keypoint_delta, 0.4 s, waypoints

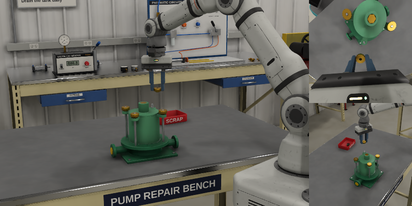R 4 319 1619, 1 100 1, -99 0 11, 28. Camera 544, -1 23 97, 100 2 0

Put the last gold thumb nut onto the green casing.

R479521467485500522515500476
